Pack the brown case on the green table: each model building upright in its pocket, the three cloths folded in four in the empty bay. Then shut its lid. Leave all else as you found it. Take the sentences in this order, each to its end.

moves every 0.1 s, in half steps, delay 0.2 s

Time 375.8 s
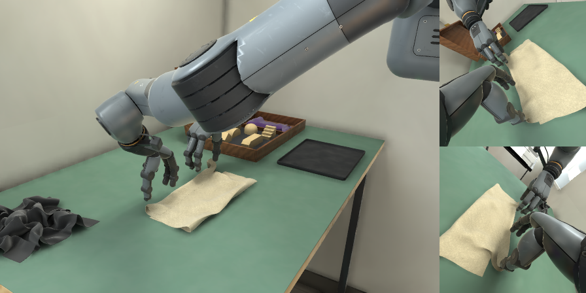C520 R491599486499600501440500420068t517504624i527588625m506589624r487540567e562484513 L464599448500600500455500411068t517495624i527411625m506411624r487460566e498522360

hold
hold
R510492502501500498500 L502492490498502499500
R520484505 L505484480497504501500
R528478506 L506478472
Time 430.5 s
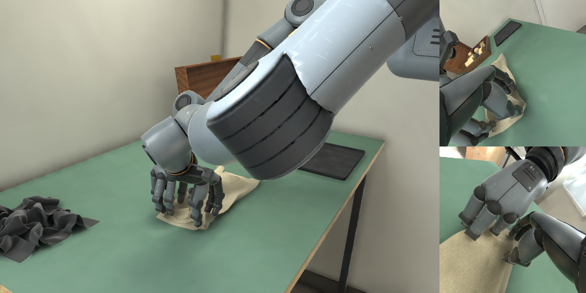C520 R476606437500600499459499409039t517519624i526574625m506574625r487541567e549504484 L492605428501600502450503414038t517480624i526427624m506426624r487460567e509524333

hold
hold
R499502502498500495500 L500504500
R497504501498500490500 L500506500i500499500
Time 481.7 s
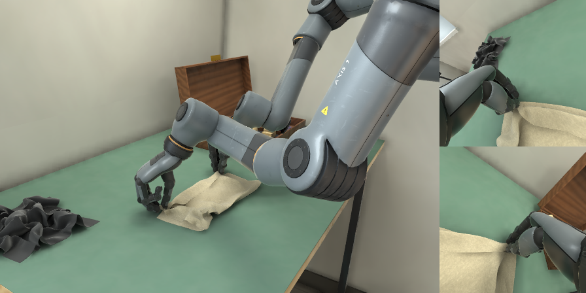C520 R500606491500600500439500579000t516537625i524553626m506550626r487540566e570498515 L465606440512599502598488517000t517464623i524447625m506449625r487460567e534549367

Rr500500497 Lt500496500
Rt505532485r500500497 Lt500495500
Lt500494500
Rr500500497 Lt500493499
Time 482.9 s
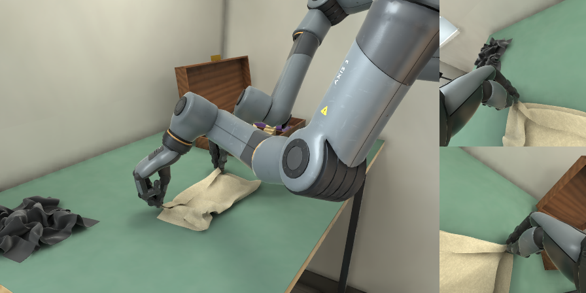C520 R500602492500600500439500579000t516539624i524551625m506549625r487542557e570495516 L464602439512599502598488517000t516457623i524450625m506454624r487460563e533548367

L498488499r500500497
R500496500
Lr500499497
hold
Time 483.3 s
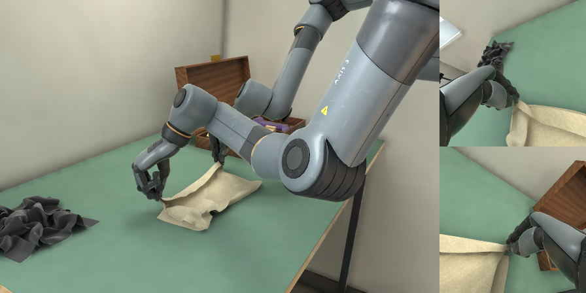C520 R500598492500600500439500579000t516539624i524551625m506549625r486543556e571492518 L464599439512599502598488517000t516457623i524450625m506454624r487460560e533548367

hold
Lr500499499
L500498500
R501494498 L503494499500502500500r500499499
R504488497 L504490497500504500500
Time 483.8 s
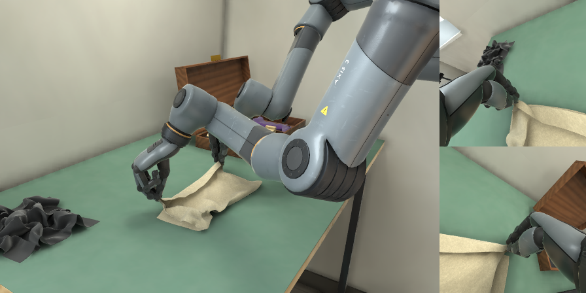C520 R500598492500600500439500579000t516539624i524551625m506549625r486543556e570492518 L464599439512599502598488517000t516457623i524450625m506454624r487458557e533548367

R507482499500498500500 L504484495499508502500
R510476498 L507478494501510503500
R511468494500498500500e505474509 L510470494500512504500
R512464493500496500500 L511466492500512504500
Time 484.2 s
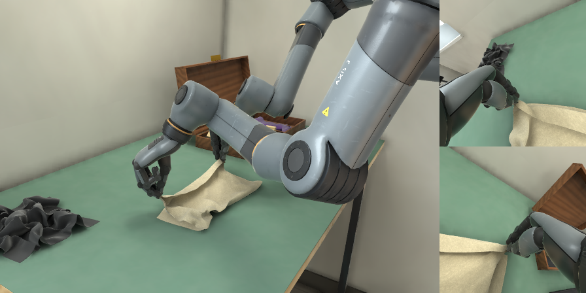C520 R502596492500600500438501579000t516539624i524551625m506549625r486543556e571491519 L465596438511599501599489513000t516457623i524450625m506454624r486457556e533548365

R515462492 L513466491500514504500
R519464489501498498500 L515466487498514504500
R521466488501498498500 L518466486498514504500
R524468487500496500500 L520470485500514504500e504498464
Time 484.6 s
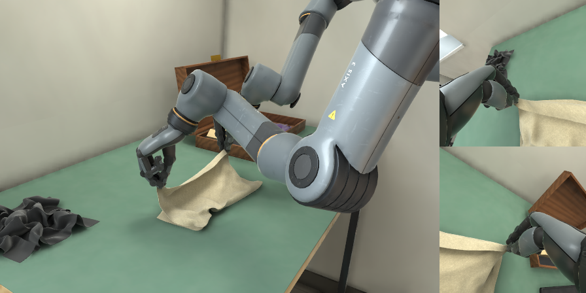C520 R505588490500600500437500577000t516539624i524551625m506549625r486543556e573485521 L467589437508600500600492503000t516457623i524450625m506454624r486457556e534549360

R527472486 L526470483502514505500
R527474484500498500500e508480506 L527472480500514504500
R526472481500498500500 L527472480500514504500
R528474482 L529474481500514504500
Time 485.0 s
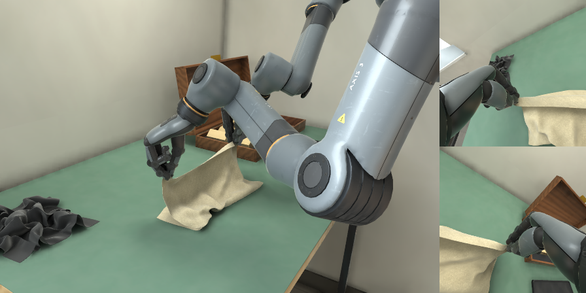C520 R510581487500600500435500576000t516539624i524551625m506549625r486543556e577481524 L472582433504600500600496493000t516457623i524450625m506454624r486457556e536548353

R531480481501498498500 L530476479500512504500
R531482481 L530478479501512503500m500512492
R532484480500498500500 L533482478500510500500t504473487
R534486479e509492504 L534486479500510500500
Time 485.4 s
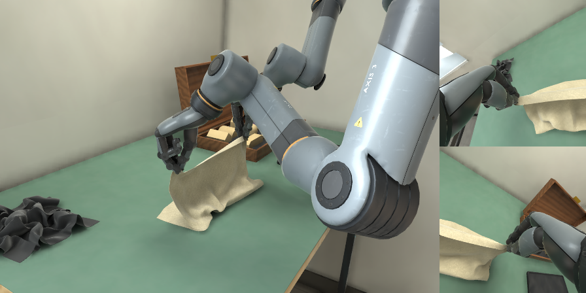C520 R516576484500600501434500575000t516539624i524551625m506549625r486543556e579477525 L478577429500600500599500483000t517457623i524449625m506455624r486457556e539548345

R534488479498498499500e507490503 L534488479500510500500
R532488480 L533486478500508500500
R530490483501498498500 L529490481500508500500
R527494486 L525492485500506500500m500509494
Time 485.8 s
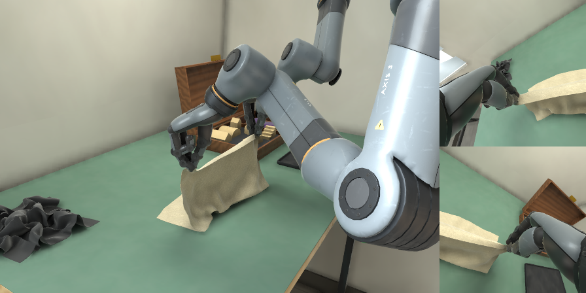C520 R523572479500600500433500574000t516539624i524551625m506549625r486543556e581476526 L486573423500600500597500476000t517455623i524448625m506456623r486457556e544546338

R519496489 L519494489500504500500
R512496493 L513496491500504500500
hold
hold
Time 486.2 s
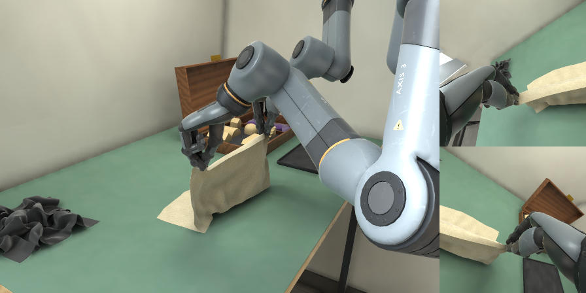C520 R529571476501600500432500574000t516539624i524551625m506549625r486543556e582476527 L491572421500600500596500471000t518455623i524448625m506457622r486457556e547545332

R500500500
hold
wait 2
R504502495 L504502495
R510504494500498500500 L510504494
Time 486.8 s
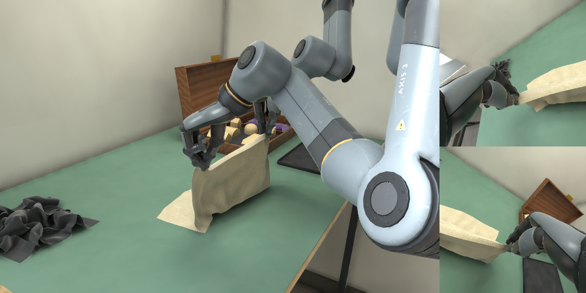C520 R529571476501600500432500574000t516539624i524551625m506549625r486543556e583476527 L491572420500600500596500471000t518455623i524448625m506457622r486457556e548544331

R518506491 L519506489500502500500
R522508486500498500500 L522508486e511490476
R529512481500496500500 L528510482500504500500
R533514478500496500500e510534502 L532510480
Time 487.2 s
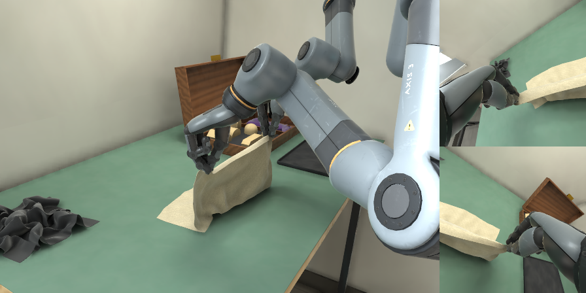C520 R532572474501600500432500573000t516539624i524551625m506549625r486543556e583477527 L494573419500600500595500470000t518455623i524448625m506457622r486457556e550544329

R533514476500496500500e514538504 L534512479500504500500
R534514479500496500500e514538502 L535514481500504500500
R534516479500496500500e517542501 L532516480498504499500
R533520478500496500500e513542500 L532518480
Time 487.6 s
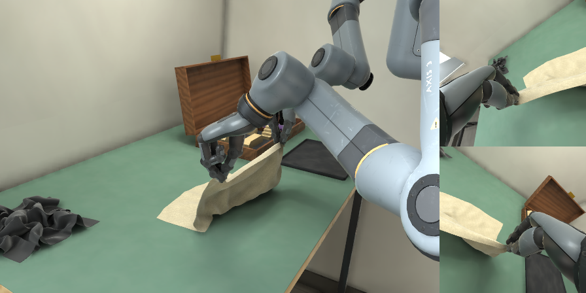C520 R538574470500600500430500571000t516539624i524551625m506549625r486543556e584483527 L501575414500600500594500467000t518455623i524448625m506457622r486457556e555540323

R530522479500496500500e514542498 L531520481500504500500
R531524481500496500500e519542498 L528522482
R530524483500496500500e516540494 L530524483501502498500
R530524483e516540494 L531524481501502498500
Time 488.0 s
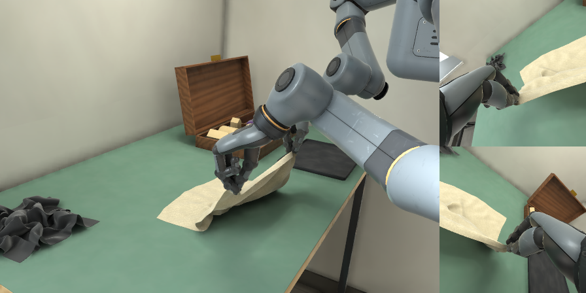C520 R545578465500600500428500569000t516539624i524551625m506549625r486543556e587492527 L508579410500600500593500464000t518455623i524448625m506457622r486457556e560536317

R529524481500498500500e522544495 L528524482500502500500
R528526482500496500500 L528526482500502500500
R528528482 L528526482500502500500
R528526482e514536489 L526526483
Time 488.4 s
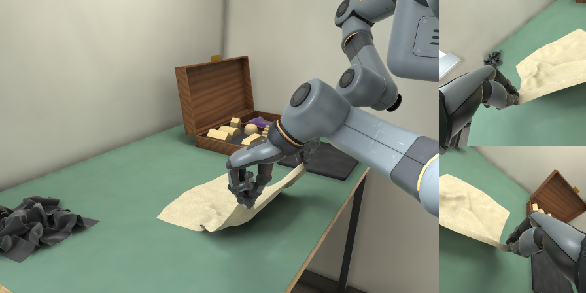C520 R552584461500600500426500568000t516539624i524551625m506549625r486543556e591502526 L514585406500600500593500463000t518455623i524447626m506457622r486457556e565532312

R525524485e527540490 L522524486
R520520490e522532491 L521520488
R515516492e508518493 L516516490
R510512494 L510510494
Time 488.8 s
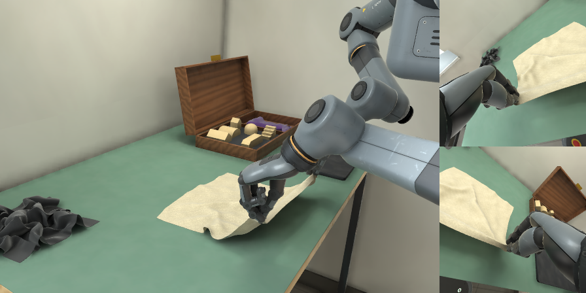C520 R557589458500600500426500567000t516539624i524551625m506549625r486543556e595509524 L520590403500600500593500462000t518455623i524447626m506457622r486457556e569528309

R506506496 L504506497
hold
hold
hold
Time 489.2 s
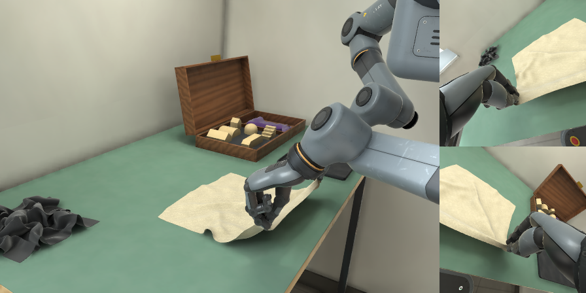C520 R559591457500600500426500567000t516539624i524551625m506549625r486543556e596512523 L522592402501600500593499462000t518455623i524447626m506457622r486457556e571527308

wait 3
R501500498 L504500495
R504502497 L511502492
R506502496 L516502490
R506502496e513512495 L518502491
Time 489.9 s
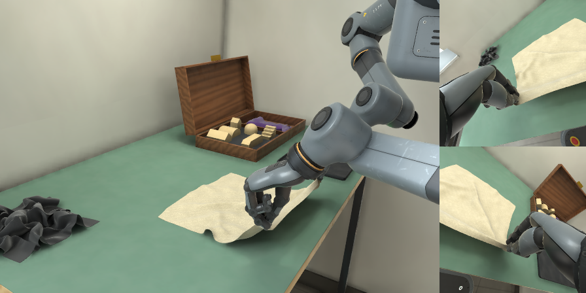C520 R559591456500600500426500567000t516539624i524551625m506549625r486543556e596512523 L522592401501600500593499462000t518455623i524447626m506457622r486457556e571527308

R506502496e520514496 L515502492
R506504496e520514496 L512502493
Re511510496 L507502494
hold
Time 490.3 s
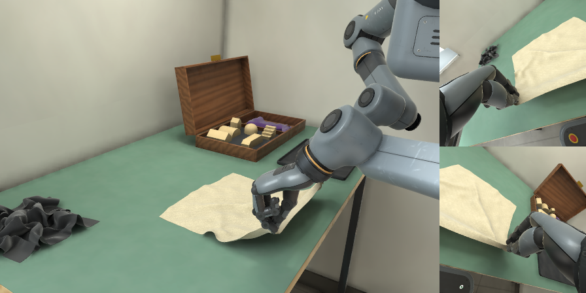C520 R560592456500600500426500567000t516539624i524551625m506549625r486543556e598514522 L525592399500600500593500462000t518455623i524447626m506457622r486457556e573524306

L500500500
hold
hold
hold
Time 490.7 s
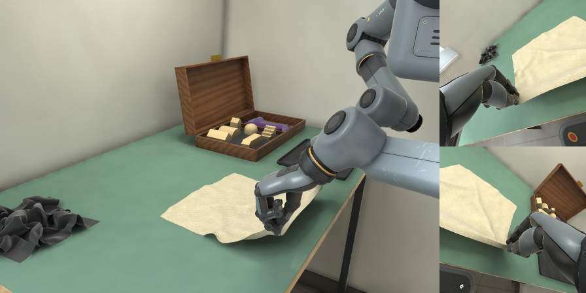C520 R560592455500600500426500567000t516539624i524551625m506549625r486543556e600516522 L526593399501600500593499462000t518455623i524447626m506457622r486457556e574523306

R496498503501500498500 L497498501
R494496504499502497500 L494496504
R490494506 L490494506499498497500
R489494508496502498500 L489492508
R486492511495502496500 L487490509497498496500
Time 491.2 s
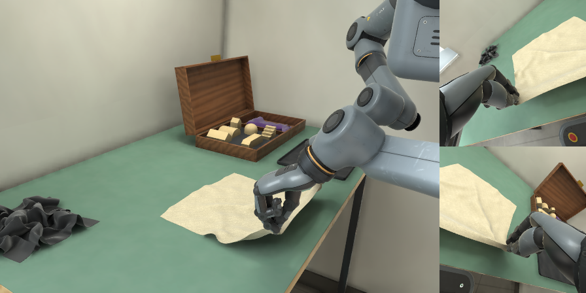C520 R560591456501600499427501568000t516539624i524551625m506549625r486543556e600515522 L525592399501600500593499462000t518455623i524447626m506457622r486457556e574524306

R484490510495502496500 L484490510498498495500
R482490514495504496500 L481488513498496495500
R480490515494504493500 L480486515496496494500
R477488516494504493500 L479484517497498492500
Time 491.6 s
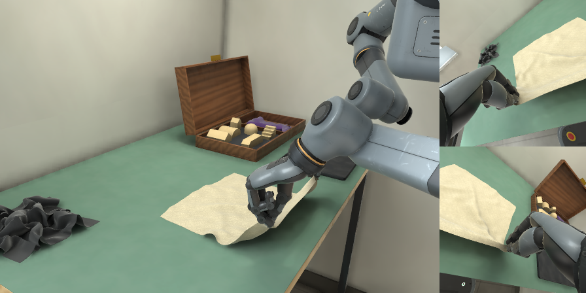C520 R557590458504600496428505569000t516539624i524551625m506549625r486543556e600512524 L522590401504600498593496464000t518455623i524447626m506457622r486457556e572527308

R476488518492506494500 L476484518497496492500
R475488519492508494500e499472511 L474484519497496492500e470528526
R475488519492506494500 L474484519495496491500e467528529
R476492518492506494500 L474488517496494489500
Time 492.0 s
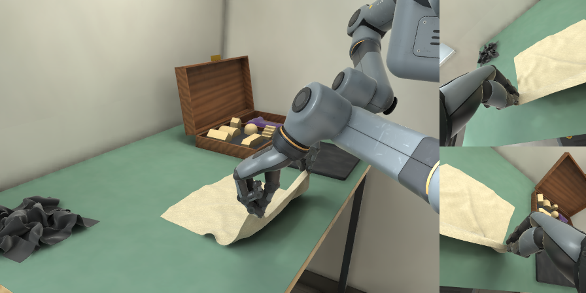C520 R552587461509599491431513571000t516539624i524551625m506549625r486543556e601508526 L518587405510599497594490468000t518455623i524447626m506457622r486457556e568533313

R479494517493508492500 L476490518497492488500
R482494516493508492500 L476492518498492490500
R482494516492508494500 L477494516498492490500
R482496516492508494500 L480496515496492489500
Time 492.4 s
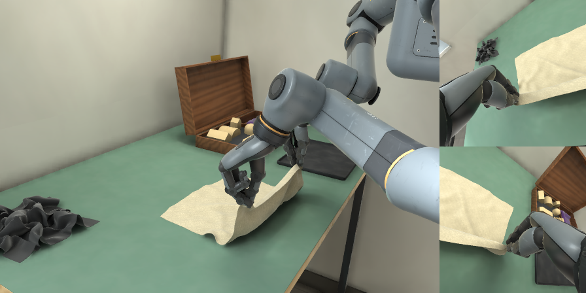C520 R547586465514598485436521574000t516540624i524551625m506549625r486543556e601503528 L512584409518598495594481473000t518455623i524447626m506457622r486457556e562539320

R482496516492508494500 L480494515496492489500
R480494515492508494500 L479494517496492489500
R480494515492508494500 L477494516498494490500
R482496516492508494500 L478496514498494490500
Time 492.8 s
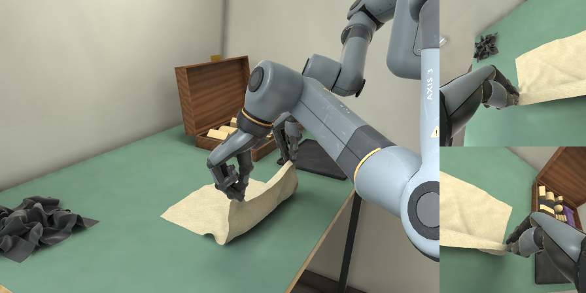C520 R543585468518596478441528576000t516540624i524551625m506549625r486543556e601500529 L508583412526596494594473479000t518455623i524447626m506457622r486457556e557544328

R482496514492508494500 L478496514498492490500
R484498515492508494500 L480496515498492490500
R484500515491508496500 L480498515496492489500
R484500515491508496500e496486503 L482502516499492488500
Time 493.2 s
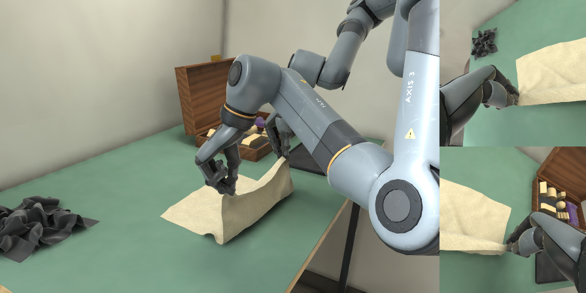C520 R539584471521593471447536577000t516540624i524551625m506549625r486543556e601498530 L503582416534594494593466485000t518455623i524447626m506457622r486457556e553547336

R485502513491508496500 L482504514501492489500
R486504511491510496500 L481506511500492491500
R486504511491510496500 L481506511500490491500
R485506513491508496500 L482506514500490491500
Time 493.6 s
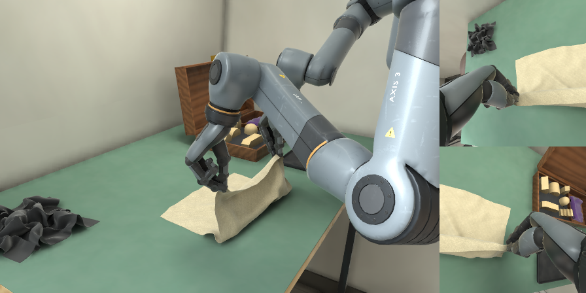C520 R536584474522590463454543577000t516540624i524551625m506549625r486543556e600495530 L500583419542591496590458491000t518455623i524447626m506457622r486457556e549549343

R485504513491508496500 L482506514498492490500
R487504514491508496500 L482506514499492488500
R485504513493510497500 L481506511501490489500
R486506511493510497500 L483508512500490491500
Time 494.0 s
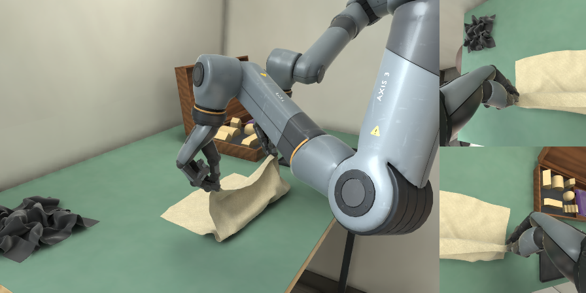C520 R533585476523586455461550577000t516541624i524550625m506549625r486543556e600495530 L496584422549587498587451497000t518455623i524447626m506457622r486457556e546550349

R488506512491508496500 L483506512500492491500
R487506514491508496500 L483508512500492491500e479498521
R485506513491510496500 L482510514500492491500
R485510513491510496500 L481512511500490491500
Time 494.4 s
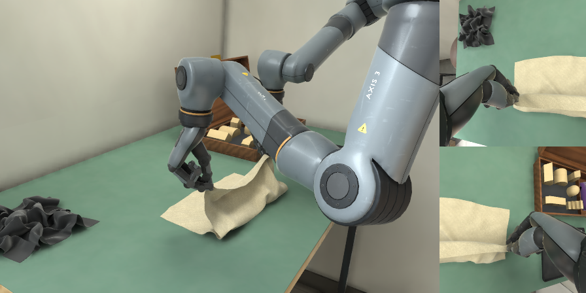C520 R530586478522583448467556576000t516541624i524550625m506549625r486543556e599495530 L492585424556583502583444503000t518455623i524447626m506458622r486457556e543551355

R487512514492510498500 L483512512501490489500
R488512512492508498500 L486514511502490490500
R490512513492508498500 L486516511502490492500
R490514513492510498500 L486516511502492492500e483496512
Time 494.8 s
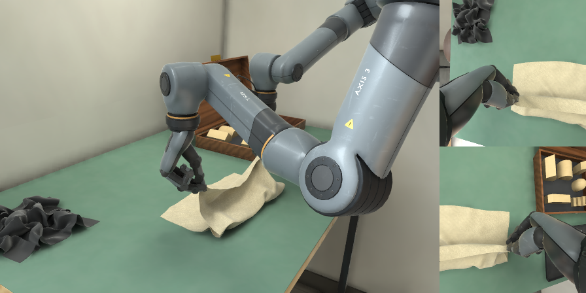C520 R527589481520578441474562574000t516541624i524550625m506549625r486543556e598496530 L489588427562578507578438509000t518455623i524447626m506457622r486457556e539550360

R489514510492508498500 L487514509502492492500e480494506
R489510508492508498500 L488512507501492494500e481494502
R491508509495508497500 L488510507501492494500e481494502
R493510510495506497500 L490512506501494494500
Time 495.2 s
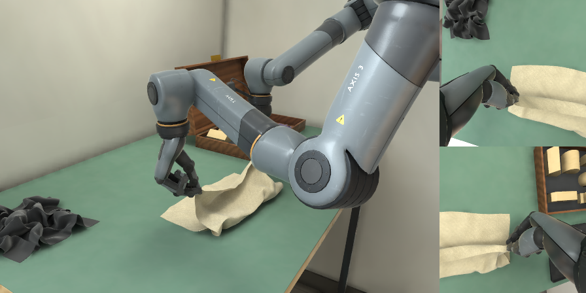C520 R524591483518574435480567571000t516541624i524550625m506549625r486543556e598498529 L486591430566574512573433513000t518455623i524447626m506457622r486457556e536549362

R493508506496504500500 L492510507503494495500
R493506506496504500500 L493508506502496496500
R496506505496504498500 L494506504501496498500
R496504505498504499500 L496504503501496498500
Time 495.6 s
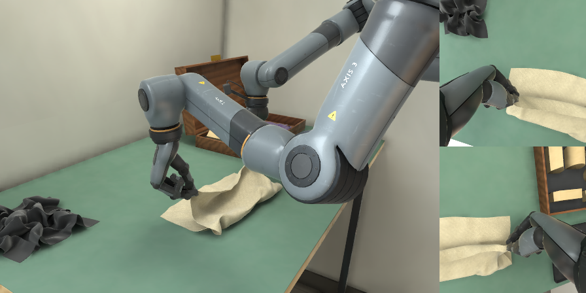C520 R522593485516571432484570569000t516541624i524550625m506549625r486543556e597499528 L484593432569571516569429516000t518455623i524447626m506458622r486457556e533548364

R498502504498502499500 L496504503
R499502502 L497502501501498498500
hold
hold
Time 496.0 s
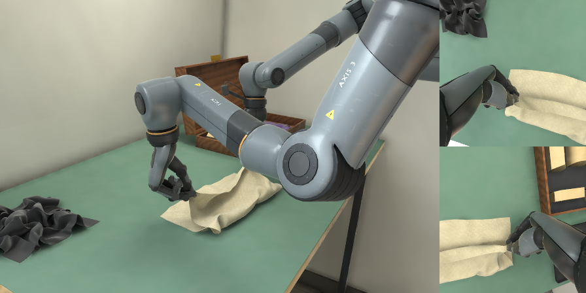C520 R522594485515570430486572568000t516541624i524550625m506549625r486543556e596500528 L483594432569570517568428517000t518455623i524447626m506458622r486457556e532548365

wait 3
R496500503 L496502503
R493502506 L491504505
R489504510 L488504507
R486506511 L485506508
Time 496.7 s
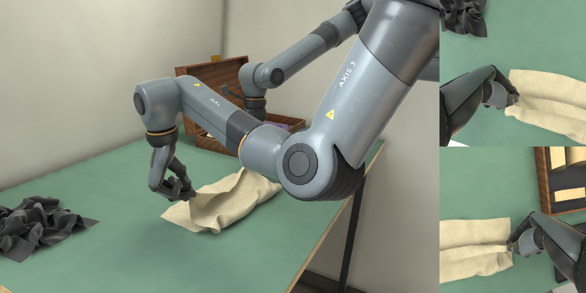C520 R521594486515570430486572568000t516541624i524550625m506549625r486543556e596500528 L483595432570569518567428517000t518455623i524447626m506458622r486457556e532548365

R485508513e486500496 L482508509
R485508513500502500500e486500496 L482510509
R485508513e489506495 L483512508
R486510511e487506494 L485512508
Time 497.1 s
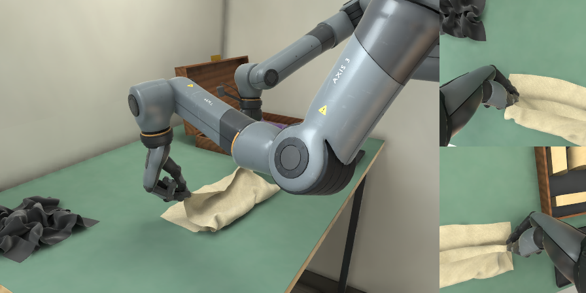C520 R519596488515569430486572568000t516541624i524550625m506549625r486543556e594501527 L479596434570569518567428517000t518455623i524447626m506458622r486457556e529547367

R488514512 L485514508
R489514510 L486514507
R490512506 L489512506
R493506506 L494508504
